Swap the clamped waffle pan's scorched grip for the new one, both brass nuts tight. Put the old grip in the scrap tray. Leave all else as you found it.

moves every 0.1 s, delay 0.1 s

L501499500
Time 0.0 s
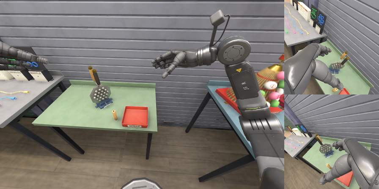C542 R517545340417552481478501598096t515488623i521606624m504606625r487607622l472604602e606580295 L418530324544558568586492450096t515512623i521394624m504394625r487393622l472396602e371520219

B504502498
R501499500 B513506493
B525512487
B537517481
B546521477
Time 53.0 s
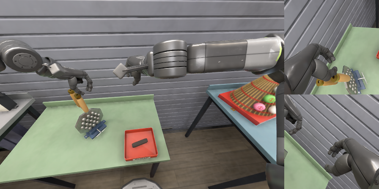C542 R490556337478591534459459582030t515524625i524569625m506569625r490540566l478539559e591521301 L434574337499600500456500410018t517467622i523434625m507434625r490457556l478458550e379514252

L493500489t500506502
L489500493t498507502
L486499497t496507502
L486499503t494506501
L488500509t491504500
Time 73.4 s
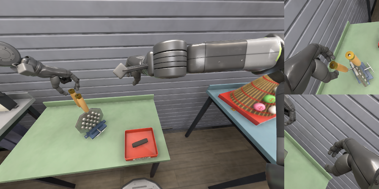C542 R490556337478591534459459582030t515524625i524569625m506569625r490540566l478539559e591521301 L415575340501600500445500417035t516478624i524429625m506428625r490460566l479461559e374520249

hold
L501499499
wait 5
L502499499500499501500t499496500i500504500m500504500
Lt499491500m500510500
L501498498t500494500i500504500m500504500
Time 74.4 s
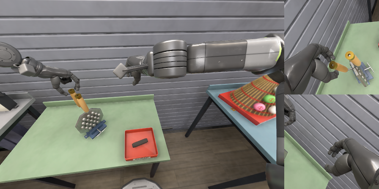C542 R490556337478591534459459582030t515524625i524569625m506569625r490540566l478539559e591521301 L415575340500600500445500417033t515477624i524429625m506429625r490460566l479461559e374520249

L500498498500501500500i500504500m500504500
L501498498500502500500t500502500i500504500m500503500
L501499499500504500500t500501500i500502500m500501500
L501499499500509500500t501491498i499503499m500504498r500500499l500500499
L501499499500514500500t502481495i499507498m500508497r500500497l500500497
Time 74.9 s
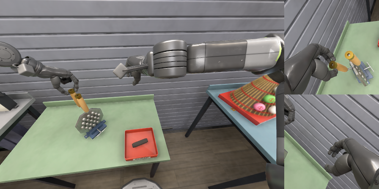C542 R490556337478591534459459582030t515524625i524569625m506569625r490540566l478539559e591521301 L415575340500600500443500418023t515473624i524435625m506435625r490460566l479461559e374520249

L501499499500522500500t502477493i498510497m499510496
L502498499500529500500t502480493r500500497l501500497
L502498499500535500500t501479492i498512496m499511495r500500497
L502499499500540500500r500500497l501499498
L502499499500542500500t500483495i499510497m501509497r500500497l500500498
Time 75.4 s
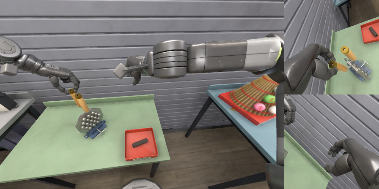C542 R490556337478591534459459582030t515524625i524569625m506569625r490540566l478539559e591521301 L415575340500600500413500450017t516468624i523436625m505437625r490460562l479460556e375525256

L502498498500542500500r500500497l500500498
L502498498500538500500t501480493i499511497m500509497r500499497l500500498
L502499498500534500500t501477492m500510496l500499498
L502498497500526500500i499511496
L502498497500518501500t498478492m500507496r499499499l500499499
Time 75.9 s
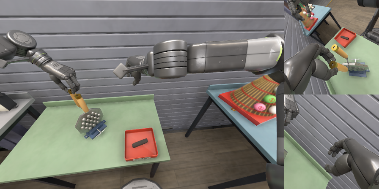C542 R490556337478591534459459582030t515524625i524569625m506569625r490540566l478539559e591521300 L415575340501600500403501523017t517470624i523437625m506439624r491459557l479459552e385528274

L501499497500510501500t497480493i499510497m500506497l500499499
Li499509498m500505498r499499499
L501498497t496481493r500498499
Li499509497
L501499497500499501500t497486496i499506498m500504498
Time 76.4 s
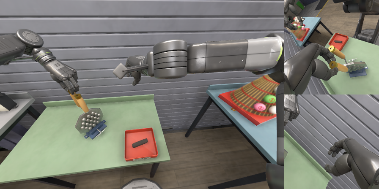C542 R490556336478591534459459582030t515524625i524569625m506569625r490540566l478539559e591521300 L415575340501600500406500535017t518470624i524437625m506439625r490458556l478458551e387529276

L501499497500494501500t499495499i500502499m500502499r500501500
L501498497500489501500t500501500i500499500m500499500
L501498497500489500500t500501500i500498500
L501497498500490500500t500501500i500498500m500498500
L500491499500491501500t501501500i500497501m500498500
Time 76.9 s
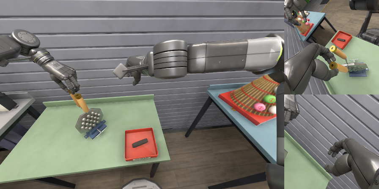C542 R490556337478591534459459582030t515524625i524569625m506569625r490540566l478539559e591521301 L416575340501600500403501523022t517473625i524435625m506437625r490458556l478458551e385528274

L500482498501492501500t501504500i500494501m500493500r500501502l500501501
L497472494502490501500t499505500i500495500m501491500r500501504
L492466488504489503500m501494500r500499505l500502505
L483472475509492505500t498502500i500498500r500501506l501501504
L474481464513496507500r500501504l501502504
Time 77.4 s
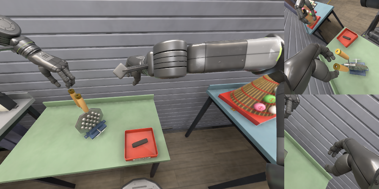C542 R490556337478591534459459582030t515524625i524569625m506569625r490540566l478539559e591521301 L413563337497600504400497506034t516478625i524429625m507428625r490459560l478460554e381524267

L469488458515498508500r500502503l501501503
L470490459514499509500r500500502
L473492463513500508500r500500502l500500502
L477493469511501507500
L484494477507501506500l500500501
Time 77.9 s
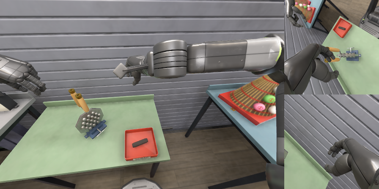C542 R490556337478591534459459582030t515524625i524569625m506569625r490540566l478539559e591521301 L397558318483594530402482501035t515478625i524428626m507428625r490460565l479462558e368530239

L490495485504501504500
L496497492
hold
L501499500
hold
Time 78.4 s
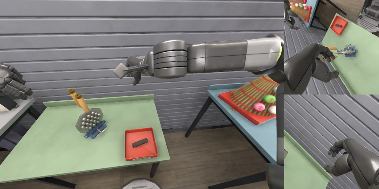C542 R490556337478591534459459582030t515524625i524569625m506569625r490540566l478539559e591521301 L392556313479591535403478501035t515478625i524428626m507428625r490460566l479462559e365536232

hold
hold
hold
hold
hold
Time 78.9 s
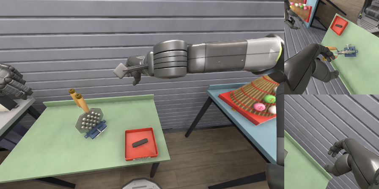C542 R490556337478591534459459582030t515524625i524569625m506569625r490540566l478539559e591521301 L392556313479591535403478501035t515478625i524428626m507428625r490460566l479462559e365536232

hold
hold
hold
hold
hold
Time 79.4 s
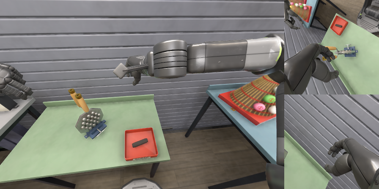C542 R490556337478591534459459582030t515524625i524569625m506569625r490540566l478539559e591521301 L392556313479591535403478501035t515478625i524428626m507428625r490460566l479462559e365536232

done
